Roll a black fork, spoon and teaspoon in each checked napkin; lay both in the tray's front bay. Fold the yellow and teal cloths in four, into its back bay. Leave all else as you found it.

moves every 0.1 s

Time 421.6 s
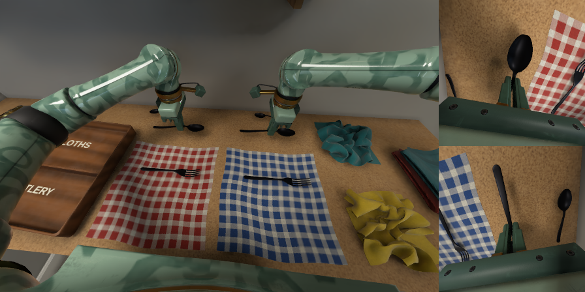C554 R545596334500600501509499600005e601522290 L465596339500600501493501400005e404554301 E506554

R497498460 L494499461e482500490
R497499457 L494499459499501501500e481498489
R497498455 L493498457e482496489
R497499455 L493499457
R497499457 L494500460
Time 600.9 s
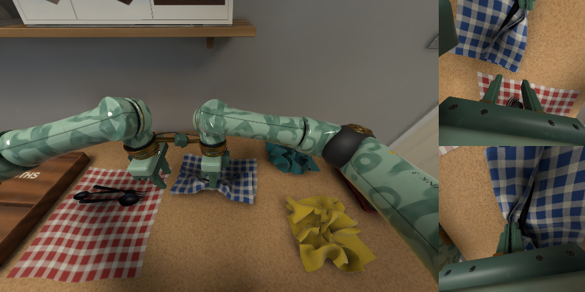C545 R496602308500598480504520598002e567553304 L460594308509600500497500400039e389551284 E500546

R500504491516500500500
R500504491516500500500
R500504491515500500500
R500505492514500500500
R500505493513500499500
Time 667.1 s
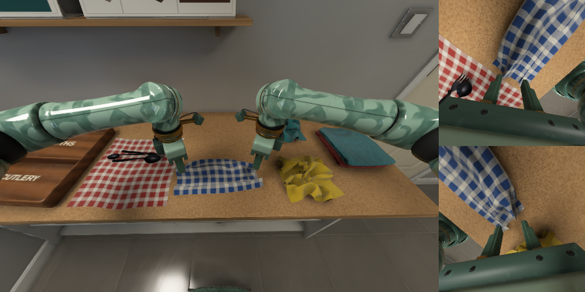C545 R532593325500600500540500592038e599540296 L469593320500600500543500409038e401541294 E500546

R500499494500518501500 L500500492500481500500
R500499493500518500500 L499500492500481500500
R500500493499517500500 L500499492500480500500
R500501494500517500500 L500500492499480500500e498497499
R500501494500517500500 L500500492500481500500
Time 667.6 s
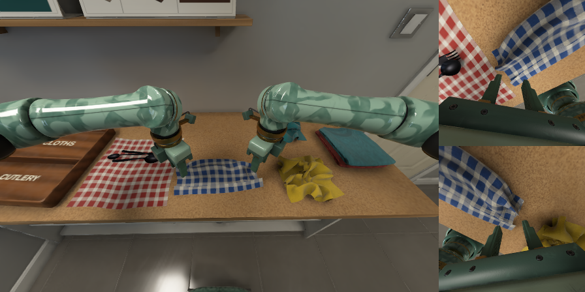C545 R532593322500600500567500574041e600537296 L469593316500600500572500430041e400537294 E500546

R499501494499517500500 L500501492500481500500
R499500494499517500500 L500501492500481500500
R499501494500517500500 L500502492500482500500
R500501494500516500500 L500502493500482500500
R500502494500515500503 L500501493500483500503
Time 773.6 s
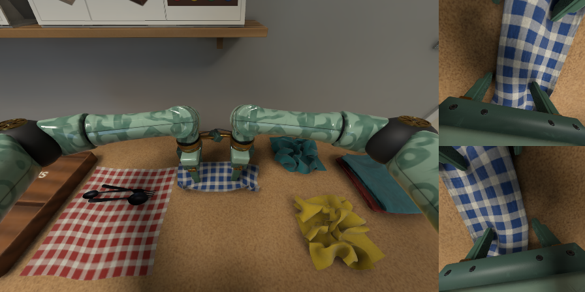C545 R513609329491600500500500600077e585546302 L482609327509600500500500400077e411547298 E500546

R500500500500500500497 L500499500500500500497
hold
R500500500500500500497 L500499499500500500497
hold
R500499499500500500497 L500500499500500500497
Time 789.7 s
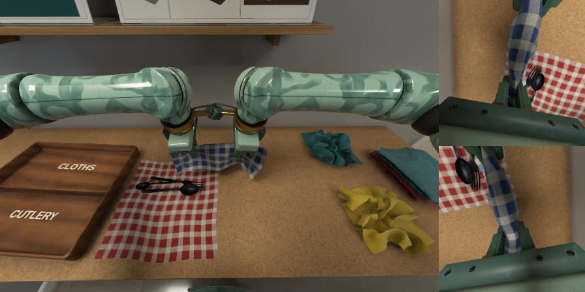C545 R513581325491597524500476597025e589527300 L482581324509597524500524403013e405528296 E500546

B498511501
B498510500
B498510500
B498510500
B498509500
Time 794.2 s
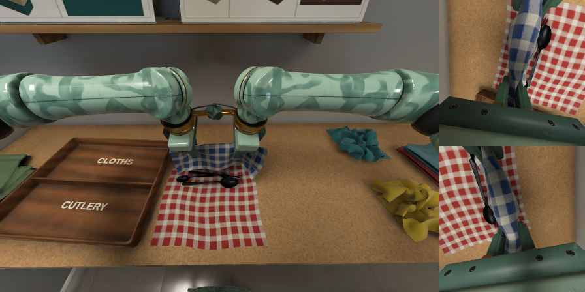C545 R513581325491597524500476597025e590527300 L482581324509597524500524403013e406528296 E500546

B498511500
B498511501
B498510501
B498510500
B498509500
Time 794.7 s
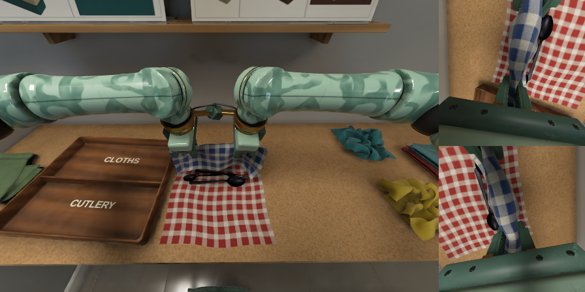C545 R513581325491597524500476597025e590527300 L482581325509597524500524403013e406528296 E500546

B498508500
B499507500
B499507500
B499505500
B499504500
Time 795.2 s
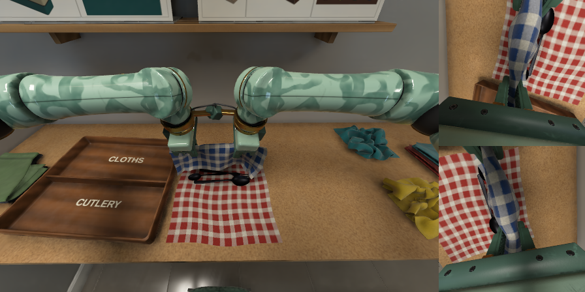C545 R513581325491597524500476597025e589527300 L482581324509597524500524403013e406528296 E500546

hold
hold
B500501500
B499502500
B499504500
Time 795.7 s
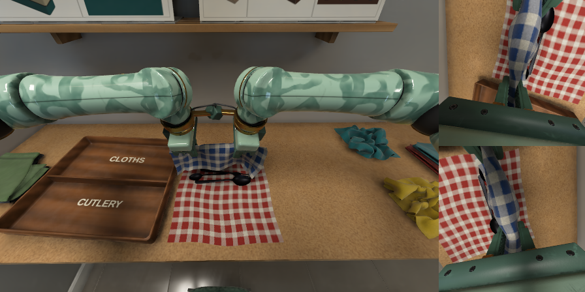C545 R513581325491597524500476597025e589527300 L482581324509597524500524403013e406528296 E500546

B499505500
B499506500
B499507500
B498508500
B498509500
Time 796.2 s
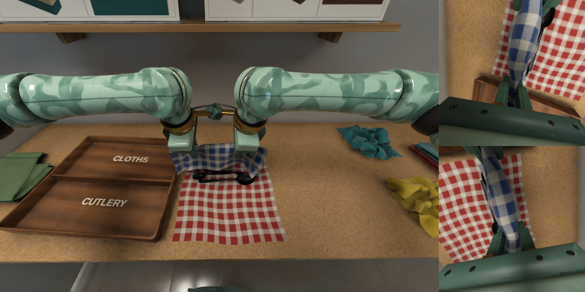C545 R513581325491597524500476597025e590527300 L482581324509597524500524403013e406528296 E500546

B498510500
B498511500
B498511500
B498511500
B498510500
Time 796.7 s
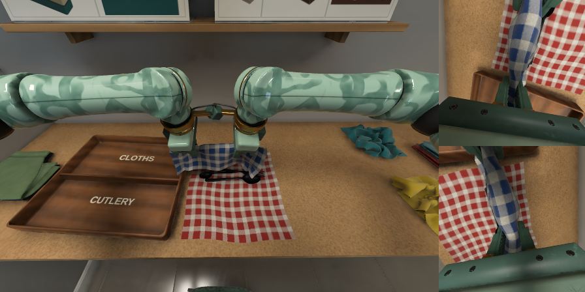C545 R513581325491597524500476597025e590527300 L482581325509597524500524403013e406528296 E500546

B498510500
B498509500
B498509500
B498508500
B499507500
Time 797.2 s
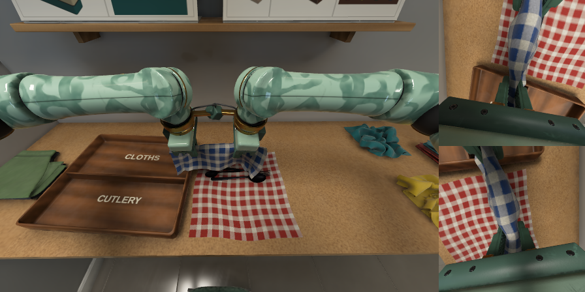C545 R513581325491597524500476597025e590527300 L482581325509597524500524403013e406528296 E500546

B499505500
B499504500
B499503500
hold
B500501500
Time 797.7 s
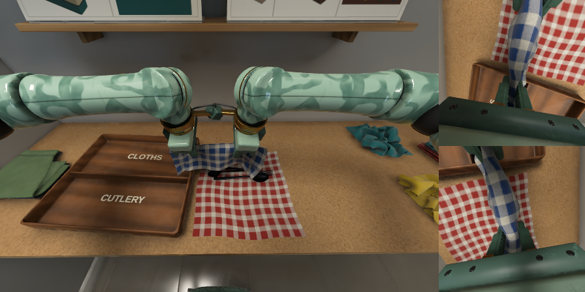C545 R513581326491597524500476597025e590527300 L482581325509597524500524403013e406528296 E500546

B500502500
B500503500
B499504500
B499505500
B498507500
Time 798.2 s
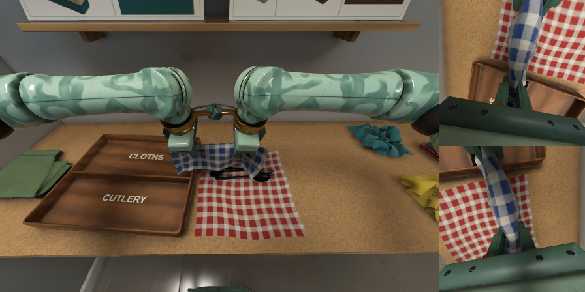C545 R513581325491597524500476597025e590527300 L482581325509597524500524403013e406528296 E500546

B498508500
B498509500
B499509500
B498510500
B498510500
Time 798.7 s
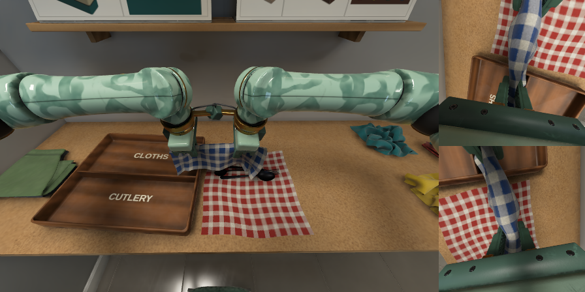C545 R513581325491597524500476597025e590527300 L482581324509597524500524403013e406528296 E500546

B498511500
R500499499 B498511501
B498510501
B498510500
B498509500
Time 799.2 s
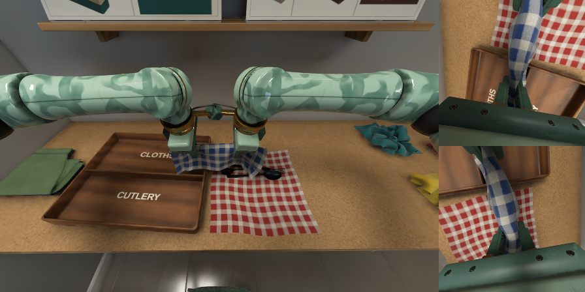C545 R513581325491597524500476597025e589527300 L482581325509597524500524403013e406528296 E500546

B498509500
B498508500
B499507500
B499505500
B499504500
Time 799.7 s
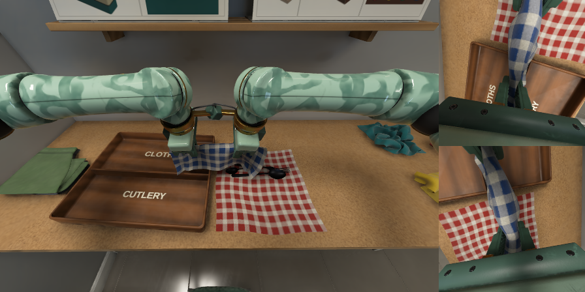C545 R513581325491597524500476597025e590527300 L482581325509597524500524403013e406528296 E500546

hold
hold
B500501500
B500502500
B499503500
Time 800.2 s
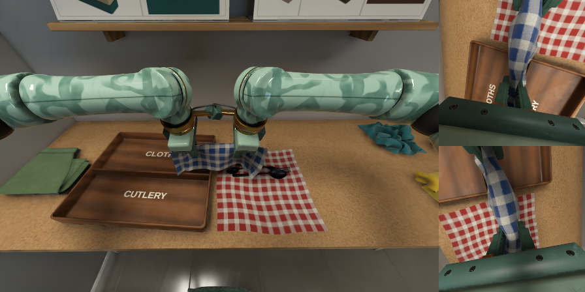C545 R513581325491597524500476597025e589527300 L482581324509597524500524403013e406528296 E500546

B499504500
B499506500
B499507500
B498508500
B498509500
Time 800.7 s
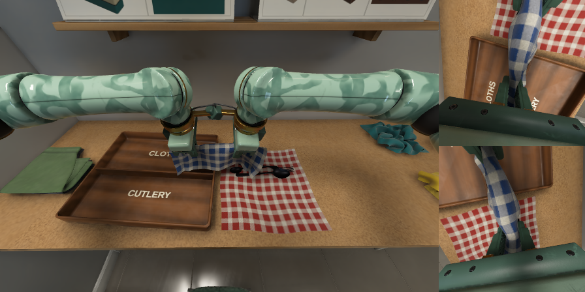C545 R513581325491597524500476597025e590527300 L482581324509597524500524403013e406528296 E500546

B498510500
B498510500
B498510500
B498510500
B498511500
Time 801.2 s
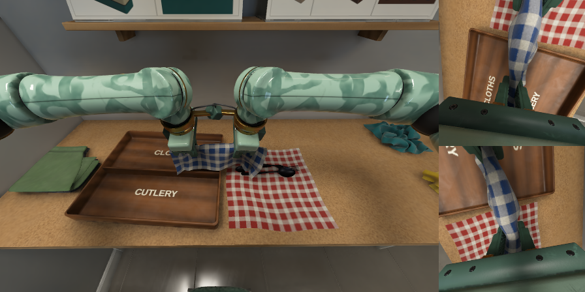C545 R513581325491597524500476597025e589527300 L482581325509597524500524403013e405528296 E500546

B498511500
B498510500
B498509500
B498508500
B499508500
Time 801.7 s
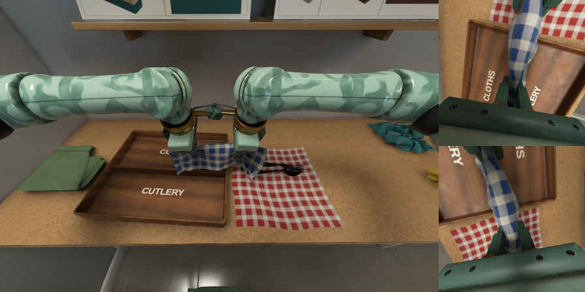C545 R513581325491597524500476597025e589527300 L482581325509597524500524403013e406528296 E500546

B499507500
B499505500
B499503500
B499502500
hold
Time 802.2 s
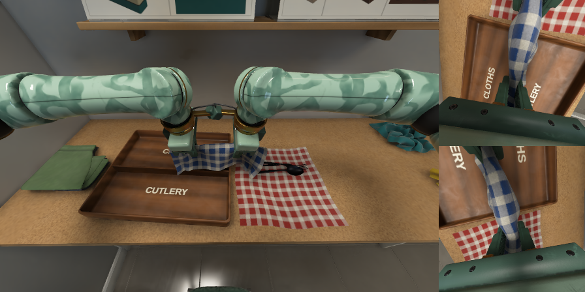C545 R513581325491597524500476597025e589527300 L482581325509597524500524403013e406528296 E500546

B500501500
B500502500
B499504500
B499505500
B499507500
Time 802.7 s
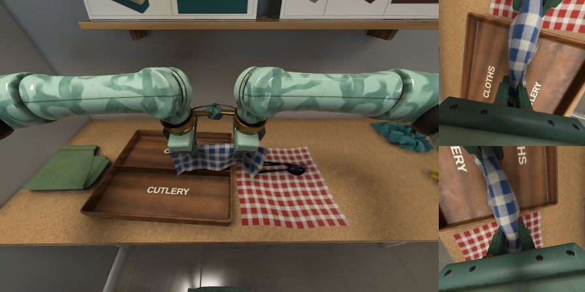C545 R513581325491597524500476597025e590527300 L482581325509597524500524403013e406528296 E500546

B499508500
B498509500
B498510501
B497512500
B497513500
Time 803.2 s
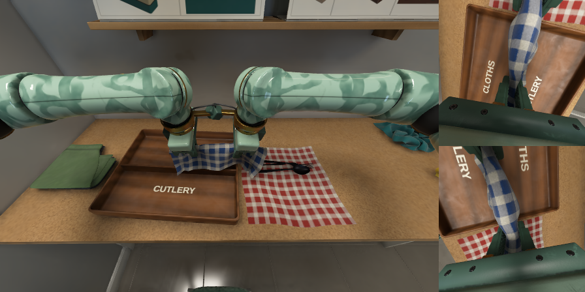C545 R513581325491597524500476597025e589527300 L482581325509597524500524403013e406528296 E500546

B497514500
B497514500
B497515500
B497516500
B497517500
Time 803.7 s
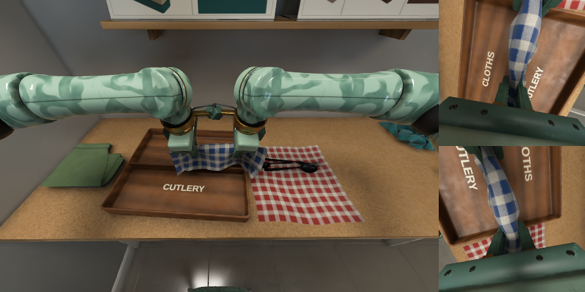C545 R513581325491597524500476597025e589527300 L482581325509597524500524403013e405528296 E500546

B497517500
B497518500
B496518500
B496518500
B496517501
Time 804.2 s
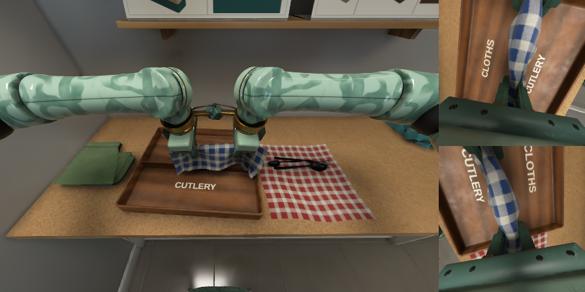C545 R513581325491597524500476597025e589527300 L482581324509597524500524403013e405528296 E500546

B497517501
B497517500
B497516500
B497515500
B497515500
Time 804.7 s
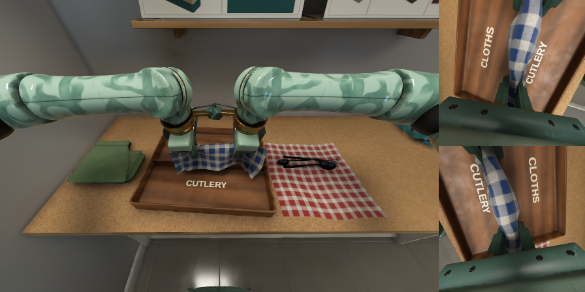C545 R513581325491597524500476597025e589527300 L482581324509597524500524403013e405528296 E500546

B497514500
B497513500
B497512500
B498511500
B498510500
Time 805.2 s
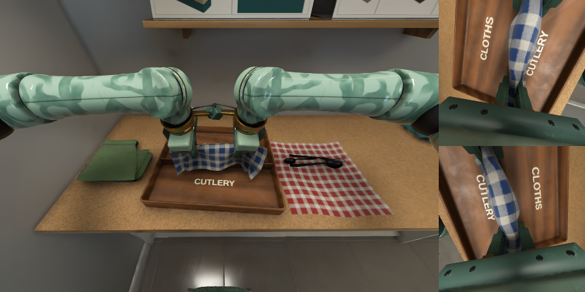C545 R513581325491597524500476597025e590527300 L482581325509597524500524403013e406528296 E500546

B498508500
B499507500
B499505500
B499504500
hold
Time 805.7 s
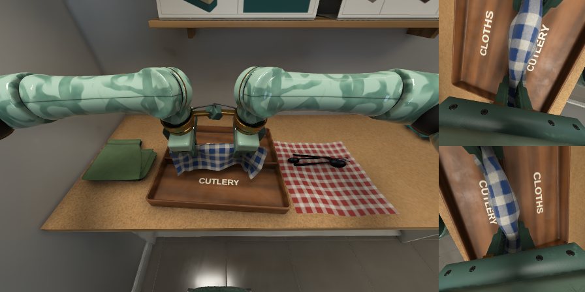C545 R513581325491597524500476597025e590527300 L482581324509597524500524403013e406528296 E500546

hold
hold
hold
hold
hold
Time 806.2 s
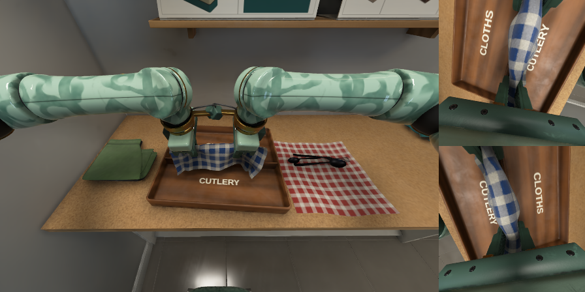C545 R513581325491597524500476597025e590527300 L482581325509597524500524403013e406528296 E500546

hold
hold
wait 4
R501500504500501500500 L501500506500501500500
R501502509500502500500 L501502512500503500500
R502504512500503500500 L501504516500503500500
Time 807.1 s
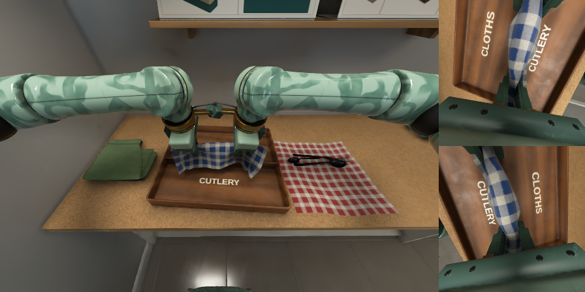C545 R513581327491597524501476597025e589528300 L482581327510597524498524403013e406529297 E500546

R502505512500504500500 L501504516500503501500
R502506512500504500500 L502505516500504501500
R501507513500504500500 L501507516500504500500
R501509514500503500500 L501509516500503500500
R501510514501503500500 L500511516501502500500
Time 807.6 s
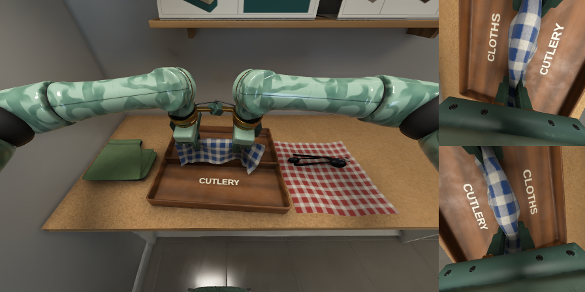C545 R514585334493597524507477597025e588530301 L483585336510597523492523403013e409534298 E500546

R501513515 L501513516501502500500
R500515515 L500516514
R500517509 L500517508
R500517500 L500517500
R500513490 L500513490
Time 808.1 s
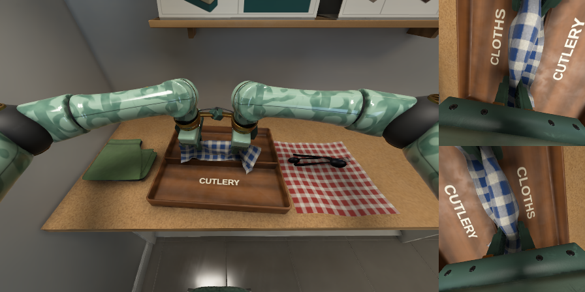C545 R514594340493597525509476597025e586536302 L483593341511597523491524403013e411540299 E500546

R500507484 L499508483
R500503480 L499503480
R500501479 L500501479
R500500480 L500500480
R500500482500500500497 L500500481
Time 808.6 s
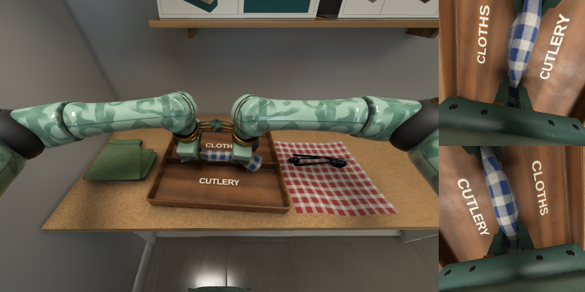C545 R514596330493597525509475597024e588537301 L483596332511597524491525403013e408540298 E500546

R500501483 L499501482
R500501485 L499502485
R500500491 L500501491
R500500496499500500497
hold
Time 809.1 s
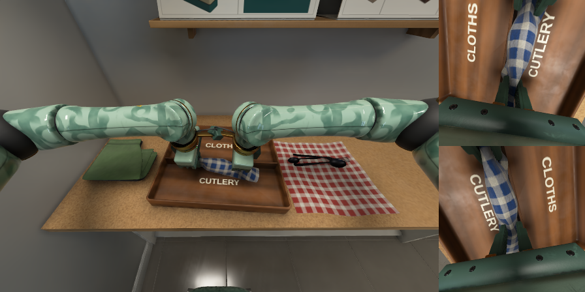C545 R514596325493596525509475596019e589536301 L483597326511597523491524403013e406540297 E500546

R500500500500500500497
hold
R500500499500500500497
R500499499
R500499500500500500497
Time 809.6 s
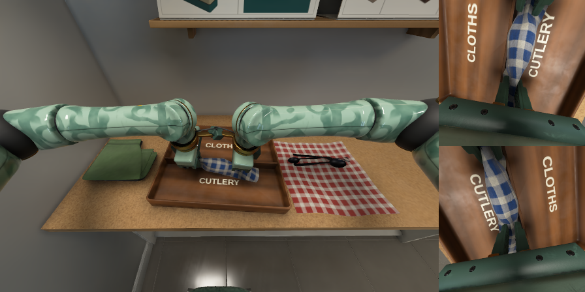C545 R514597325493597525509476597013e589536301 L483597326511597523491524403012e406540297 E500546

L500499499500500500497
R500500500500500500497
hold
R500499499500500500497
L500500499
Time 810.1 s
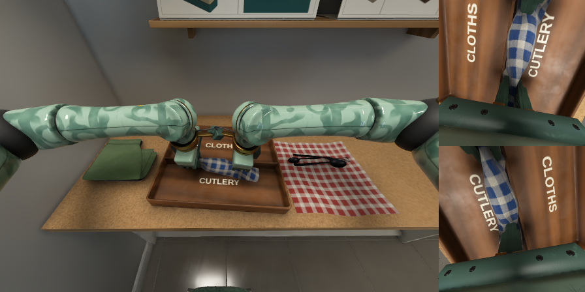C545 R514597325493597525509476597000e589536301 L483596326511597523491524403012e406540297 E500546

R500500498 L500502498
R500502497 L499503497
R499502496 L499504497
R499502496 L499505497
R499502497 L500505496
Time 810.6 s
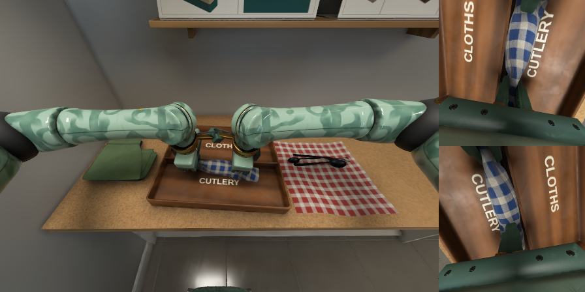C545 R514597324493597525509476597000e589537301 L483598325511597523491524403012e406541297 E500546

R500502497 L500505497
R500502497 L500505497
R500502498 L500505497
R500502498 L500505498
R500502498 L500505498
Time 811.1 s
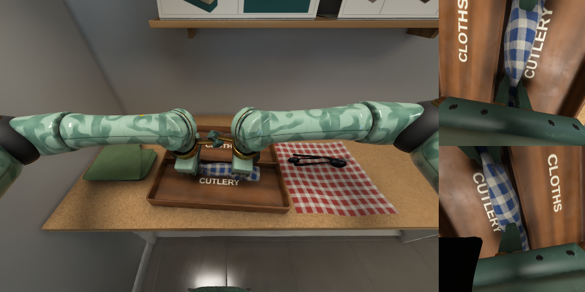C545 R514599323493597525509476597000e589537301 L483601324511597523491524403012e406543297 E500546

R500502498 L500505498
R500502498 L500505498
R500503498 L500505498
R500503498 L500505498
R500503498 L500505498
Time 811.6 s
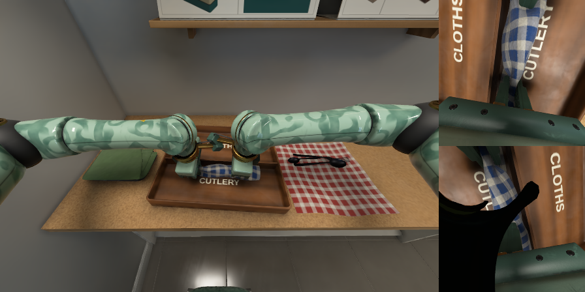C545 R514600322493597525509476597000e589538301 L483604323511597523491524403012e406545296 E500546

R501503498 L500506498500500500500
R501503499 L500505499
R500503500500500499500
R500499500500500500500 L500498500
hold
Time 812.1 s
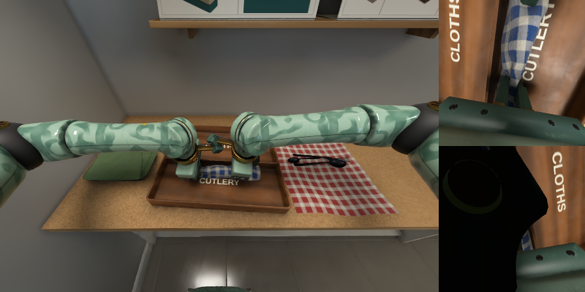C545 R514600322493597525509476597000e589538301 L482606323511597523492524403012e406546296 E500546

hold
hold
hold
L500500499500500500500
R500498500
R501495499 L500501499
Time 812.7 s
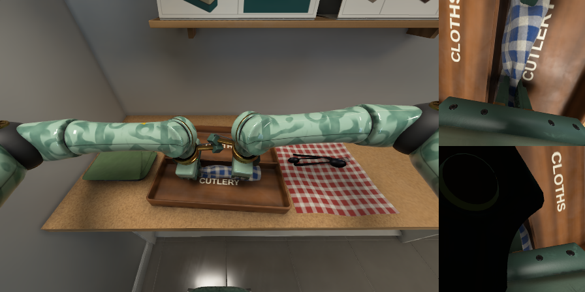C545 R514600322493597525509476597000e589538301 L482606323511597523492524403012e406546296 E500546

R502492498
R502490498 L500502499
R501490499500500499500 L500502500
R501490499 L500502500
R501492498 L500502499
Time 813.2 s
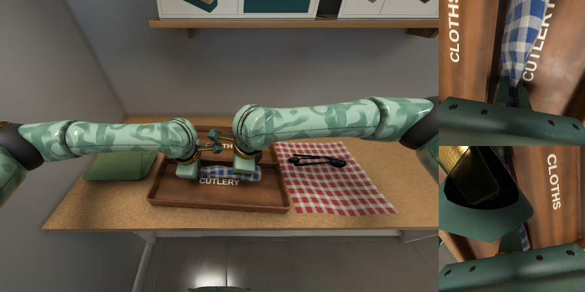C545 R514596321494597525509476597000e590535300 L482606323511597523491524403012e406547296 E500546

hold
hold
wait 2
L500499500500500500500
hold
R500499500
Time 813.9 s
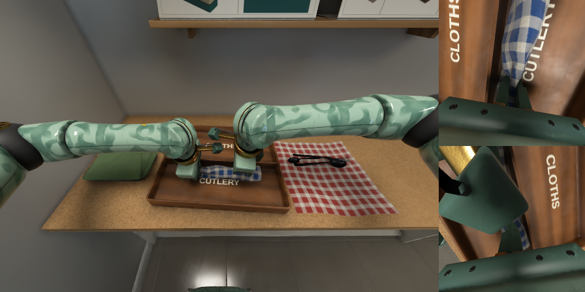C545 R515594321494597525509476597000e590534300 L482606323511596524492525403012e405547296 E500546

L500500499
hold
hold
L500500499500500500506
hold
hold
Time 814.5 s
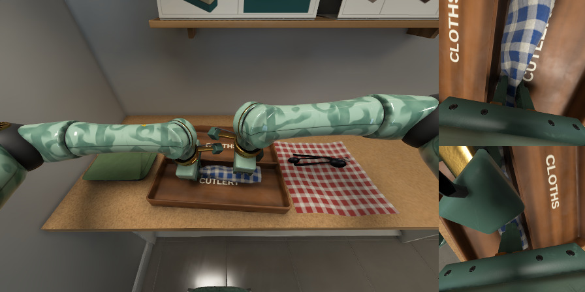C545 R515594321494597525509476597000e590534300 L483606323512596524492525403018e405547296 E500546

hold
L500500500500500500509
hold
L500499500500500500509
hold
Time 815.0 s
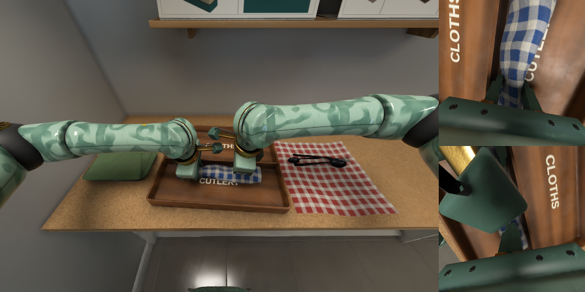C545 R515594321494597525509476597000e590534300 L482606323511596524492525403035e405547296 E500546

L500500499
hold
hold
hold
R502495498500500500510 L499494498499500501503
R504491497499500500522 L498488497498500501506
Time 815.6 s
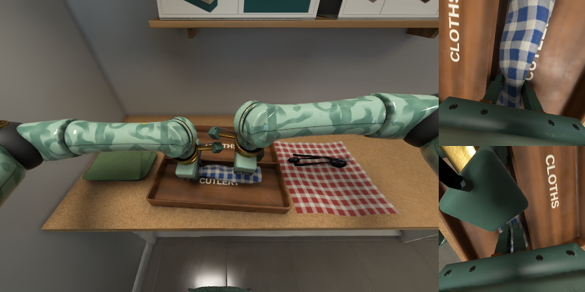C545 R515593321494597525509476597020e591533300 L482605323511597523491524403041e406546296 E500546

R506488496498500500500 L498482497
R507487496498500500509 L496480497498500501500
R507487497498499500500 L495479497497500501500
R509488498497499499504 L494478498497500501500
R511488498497499498500 L492479498497499502500
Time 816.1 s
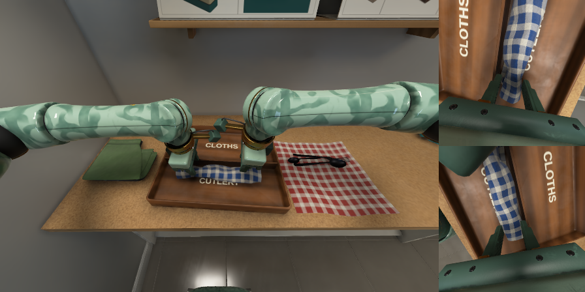C545 R519587319494598520508480598035e594529298 L480595322509598519491519402041e404538296 E500546

R512489499497499498503 L489479498497498503503
R513490499496499498500 L487480497497497504500
R514490499496499497504 L486481497496497504500
R515491499496499497500 L485482498496498503500
R515493500497499497500 L485483499497498503500
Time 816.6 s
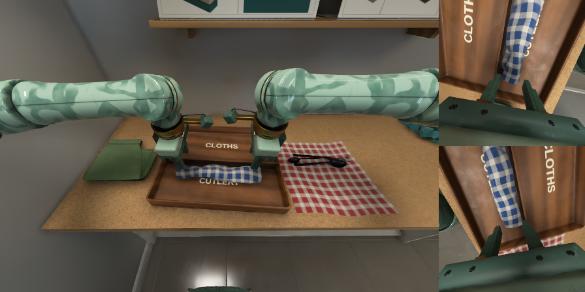C545 R526582319498599514505486599042e598525296 L473586321503599513494513401044e402529294 E500546

R514494500497499498500 L485486499498498503500
R512495500497499498500 L487488499498498502500
R507497500 L491493499
R503499500500500499503 L497497499499500501500
hold
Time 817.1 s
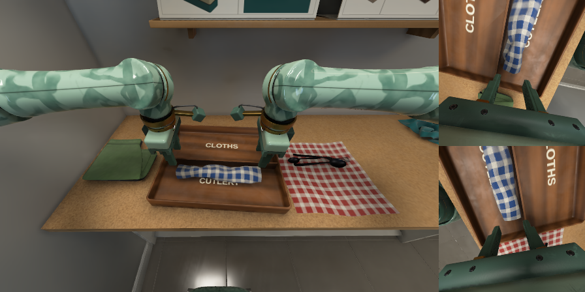C545 R531581319500599510504490599045e601524294 L468581321500599510496510401044e399525292 E500546

hold
hold
hold
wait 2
B500498500
B500492500
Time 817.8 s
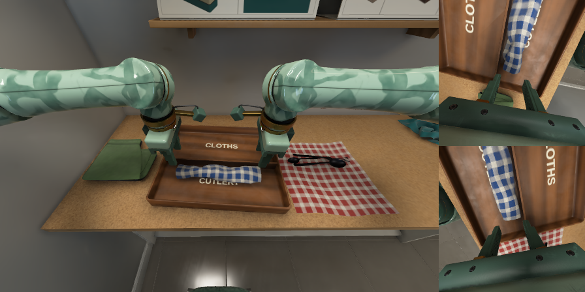C545 R531581319500599511504489599045e601524294 L468581321500599510496510401044e400525292 E500546

B500483500
B500473499
B500464499
B499456499
B499450499
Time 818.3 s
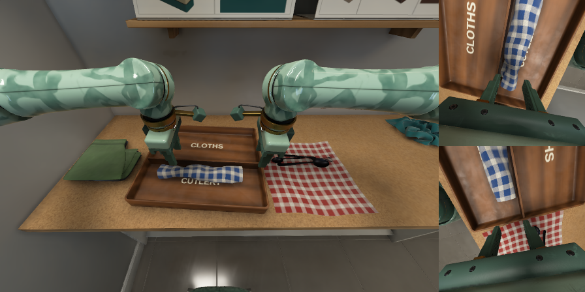C545 R531581319501599511504489599045e598524294 L468581320500600510496510401044e397525292 E500546

B500444499
B500440499
B500437499
B499435499
B499434499
